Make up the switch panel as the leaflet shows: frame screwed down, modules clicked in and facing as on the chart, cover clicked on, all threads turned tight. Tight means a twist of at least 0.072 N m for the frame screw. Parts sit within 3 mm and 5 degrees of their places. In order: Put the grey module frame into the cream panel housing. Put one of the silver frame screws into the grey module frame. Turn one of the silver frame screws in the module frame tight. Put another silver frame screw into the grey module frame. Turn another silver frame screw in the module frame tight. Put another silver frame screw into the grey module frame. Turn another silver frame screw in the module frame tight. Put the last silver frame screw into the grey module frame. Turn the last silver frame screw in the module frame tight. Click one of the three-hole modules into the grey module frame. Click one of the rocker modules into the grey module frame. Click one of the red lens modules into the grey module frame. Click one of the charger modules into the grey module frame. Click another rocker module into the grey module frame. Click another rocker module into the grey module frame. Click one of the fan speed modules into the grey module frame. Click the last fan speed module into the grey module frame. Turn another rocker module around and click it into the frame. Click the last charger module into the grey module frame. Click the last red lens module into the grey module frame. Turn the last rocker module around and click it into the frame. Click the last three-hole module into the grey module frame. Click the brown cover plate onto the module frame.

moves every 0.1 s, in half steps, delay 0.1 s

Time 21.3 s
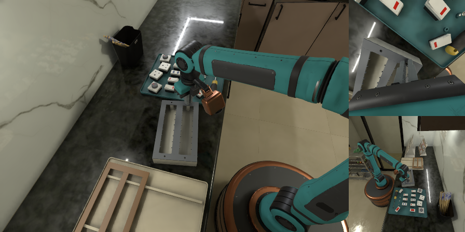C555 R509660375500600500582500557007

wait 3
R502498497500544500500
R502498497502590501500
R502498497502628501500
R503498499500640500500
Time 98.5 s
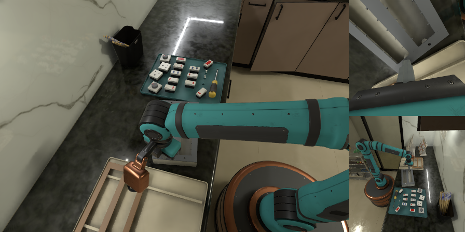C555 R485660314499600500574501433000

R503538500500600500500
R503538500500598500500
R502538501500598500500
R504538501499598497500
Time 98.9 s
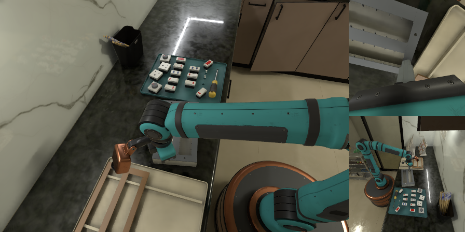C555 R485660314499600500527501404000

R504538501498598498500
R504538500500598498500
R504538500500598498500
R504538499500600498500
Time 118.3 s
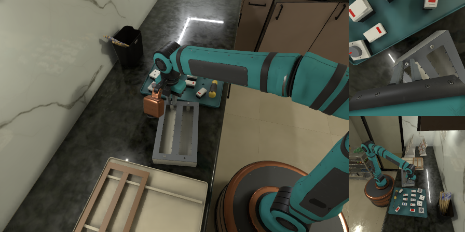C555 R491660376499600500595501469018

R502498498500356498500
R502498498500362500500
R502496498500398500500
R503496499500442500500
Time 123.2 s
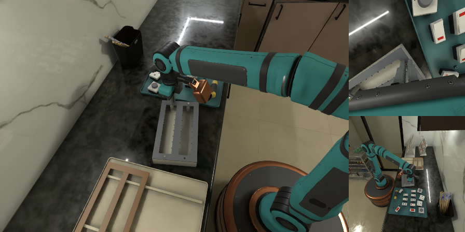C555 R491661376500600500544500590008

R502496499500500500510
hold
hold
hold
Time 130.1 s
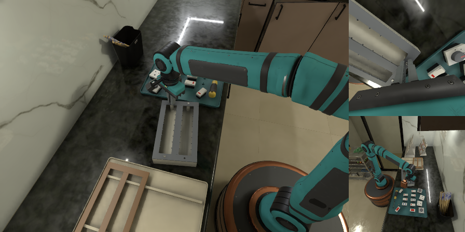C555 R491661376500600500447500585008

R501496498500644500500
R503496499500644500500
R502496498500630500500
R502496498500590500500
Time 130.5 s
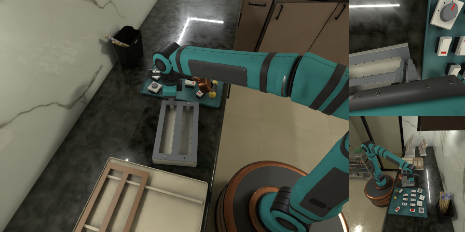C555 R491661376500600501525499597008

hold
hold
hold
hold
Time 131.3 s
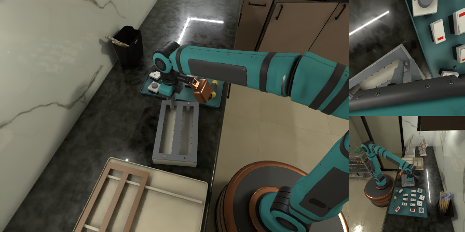C555 R491661376500600500544500590018

R501498497500424500500
R501498497500384500500
R502498499500364500500
R502498498502358502500
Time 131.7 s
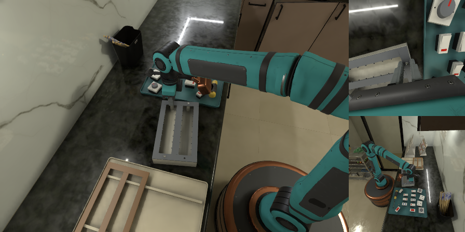C555 R491661376500600499493501600018

R502498498502356502500
R502496499502356501500
R503496499500356500500
R501496498500356500500
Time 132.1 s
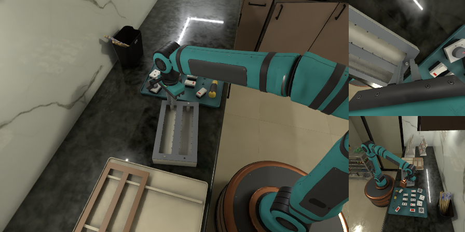C555 R491661376500600500423500564018

R502498499501356502500
R501498497501356502500
R501498498501356502500
R502496498500356500500
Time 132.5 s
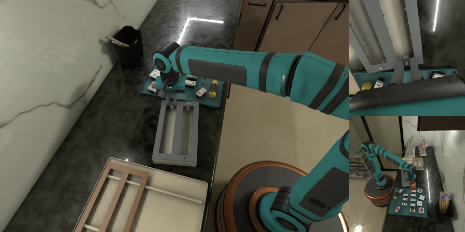C555 R491661376500600500401500487018

R502496498500356500500
R503496499499356502500
R501498498499356502500
R501498499499356501500
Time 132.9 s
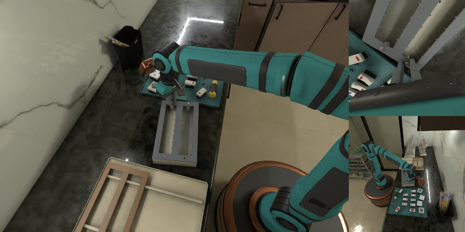C555 R491661376500600500441500419018

R502498499500356500500
R504496498500356500500
R503496497500356502500
R502496498500356502500
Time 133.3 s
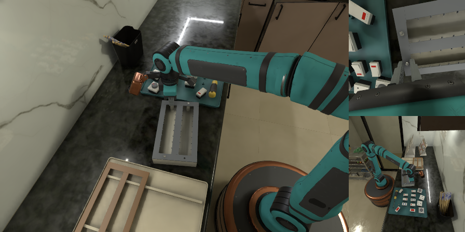C555 R491661376500600500519500402018

R500498498498356500500
R501498498498358499500
R501498498498358499500
R501496499500356500500
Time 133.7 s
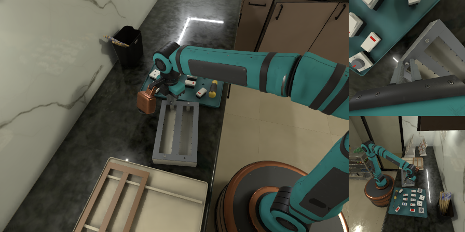C555 R491661376500600500584500446018

R502496499500356500500
R502498499500356500500
R502498498500356500500
R502498498500366500500
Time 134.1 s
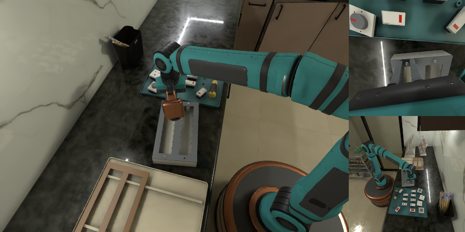C555 R491661376499600500597501524018

R502496499500406498500
R503496499501450498500
R501498498
hold
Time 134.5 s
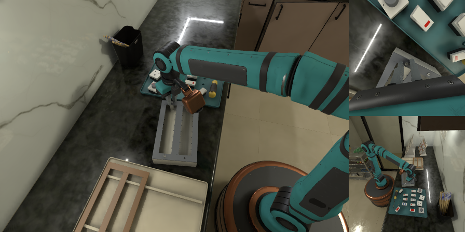C555 R491661376500600500579500561018

hold
R502496497500500500482
hold
hold
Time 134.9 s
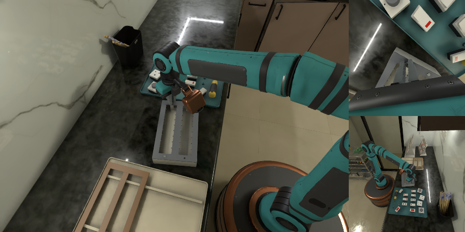C555 R491661376500600500579500562008

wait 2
R501496498500528500500
R501496498500572500500
R501496498500614500500
R501496498500636500500
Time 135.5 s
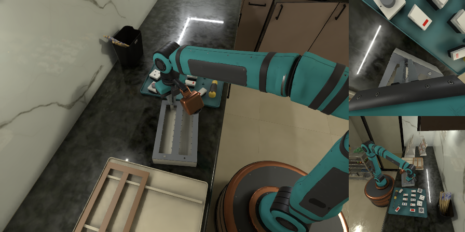C555 R491661376500600500590500543008

R501496498500642500500
R502496498502642502500
R502496498502644502500
R501496498500644502500
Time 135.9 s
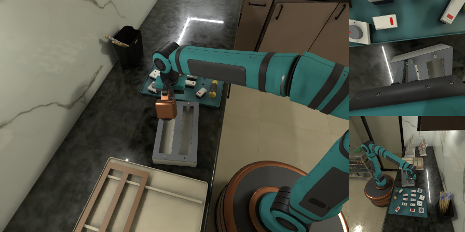C555 R491661376501600500594499466008

R501496497501644502500
R500496497501644502500
R501496498502644501500
R501496498502644501500
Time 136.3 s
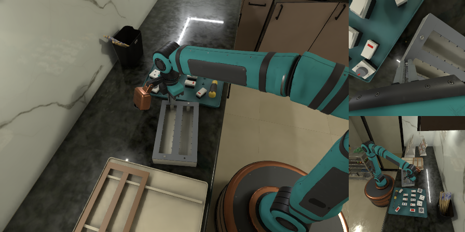C555 R491661376501600500539499408008

R501496498502644501500
R500496498502644500500
R502496498502644500500
R501496497503644501500
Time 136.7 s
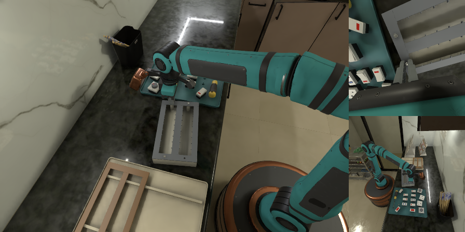C555 R491661376500600499460500408008

R502496499503644501500
R502496499503644500500
R501496498500642500500
R501496498500642500500
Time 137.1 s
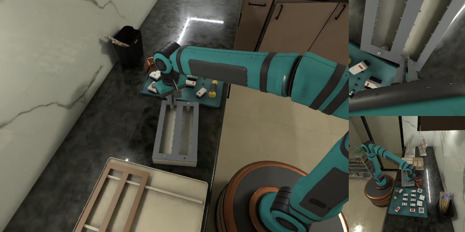C555 R491661376500600500406500466008

R500496498500644500500
R502496498500644498500
R502496498500644498500
R502496499499644498500
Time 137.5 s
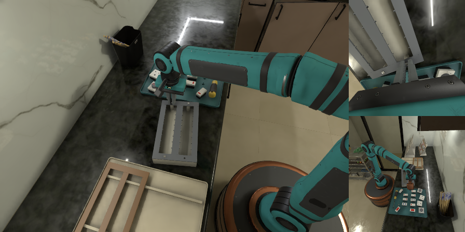C555 R491661376499600500411499545008

R502496499500644500500
R501496499500644500500
R501496498500644500500
R503496499500644500500
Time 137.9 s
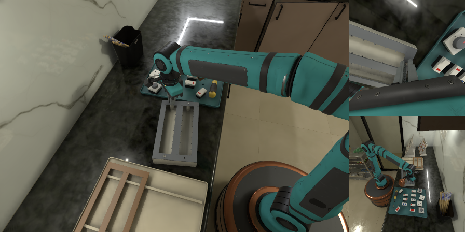C555 R491661376500600500472500596008

R502496498498636500500
R502496498498598500500
R502496498498554500500
R501496497500520500500
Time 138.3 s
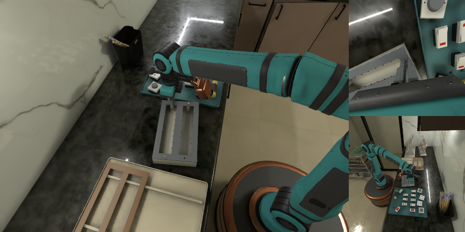C555 R491661376500600500540500592008

hold
hold
hold
R502496499500500500510
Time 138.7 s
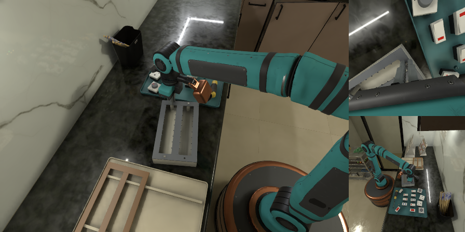C555 R491661376500600500544500590008

hold
hold
hold
R501496497500474500500
R501492497500430500500
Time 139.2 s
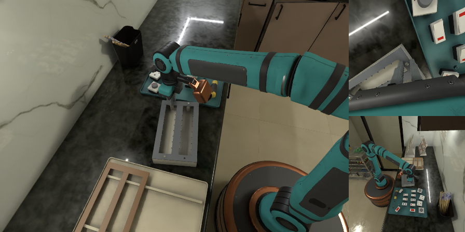C555 R491661376500600500544500590018

R501490497500388500500
R502490499500364500500
R502490498500356500500
R502490498500354500500
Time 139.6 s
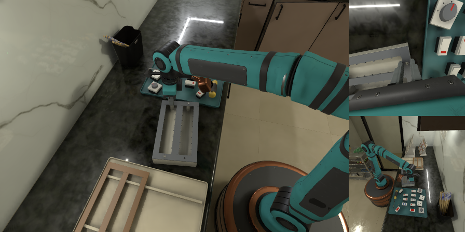C555 R491660376500600500486500599018

R502490499502354500500
R503494499502352501500
R502496497502352501500
R503498497500352500500
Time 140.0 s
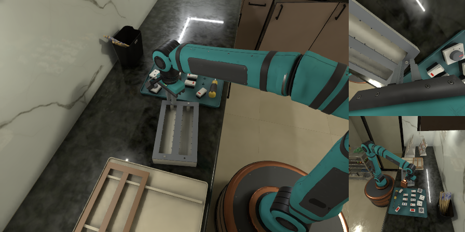C555 R491659376500600500417500556018

R501496497500354500500
R501496498501354502500
R502496498500354502500
R502498498500352502500
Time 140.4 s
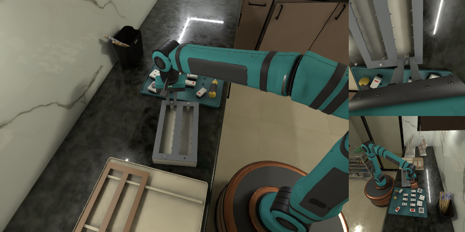C555 R491659376500600500403500477018

R503498499500352500500
R501498498500352500500
R501496499500354500500
R502496499498354501500
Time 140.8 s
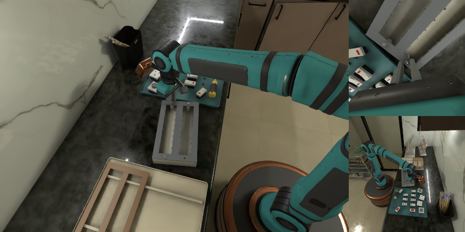C555 R491659376500600500452501412018

R502496499498354501500
R502498500498352500500
R502498498500352500500
R502498498500352500500
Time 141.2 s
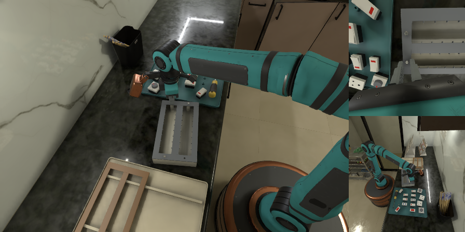C555 R491659376500600500532500405018

R501496498500354500500
R501496498498354499500
R502496499499378498500
R502498499500422500500
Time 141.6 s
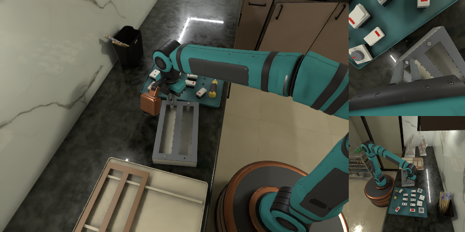C555 R491659376500600500592500460018

R501498497500464500500
hold
hold
hold
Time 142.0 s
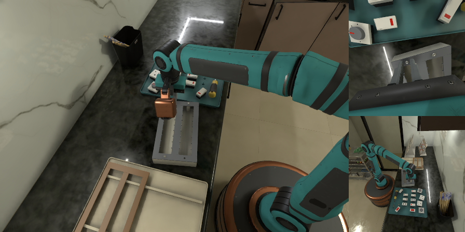C555 R491659376500600500599500484018

R502496498500500500482
hold
hold
R502500500
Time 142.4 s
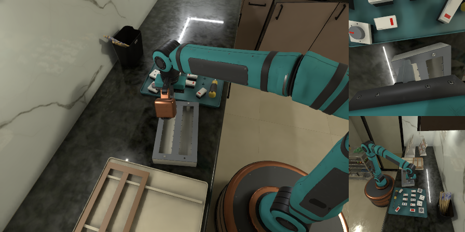C555 R491659376500600500599500484000

R502506500500506500500
R502512500500532500500
R502514498500562500500
R502516498500586500500
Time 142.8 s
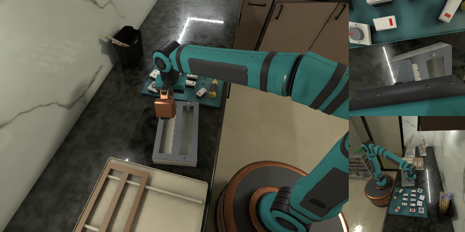C555 R491660376500600500597500475000

R501522497500596500500
R501528497500600500500
R501532497500600500500
R502534499500600500500
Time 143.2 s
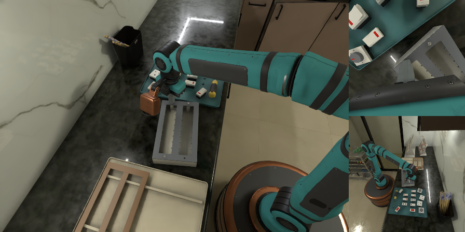C555 R491660376500600500571500430000

R501536499500600500500
R501538498498600499500
R501538498498600499500
R501538498498600499500
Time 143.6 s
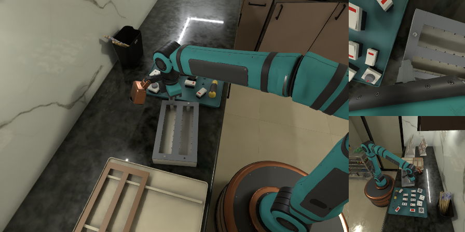C555 R491660376500600501523501403000

R500538498500600500500
R500538498500600500500
R502540498500600500500
R501540498498600501500
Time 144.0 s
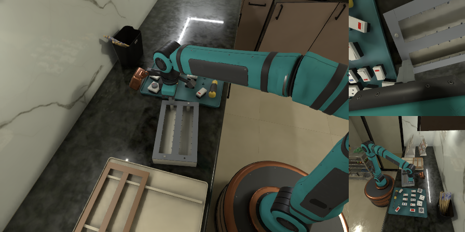C555 R491660376500600501468500405000

R501540497497600499500
R501538497499600498500
R502538499499600498500
R501540499499600499500
